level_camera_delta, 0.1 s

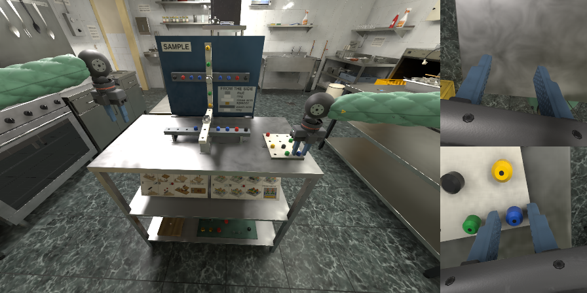R 341 402 489, 0 100 1, 100 0 -4, 32. L -435 289 580, 0 100 0, 99 0 -15, 50. Camera 431, 0 60 80, 100 0 0

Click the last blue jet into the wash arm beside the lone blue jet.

R500500500500500500468 L500500500
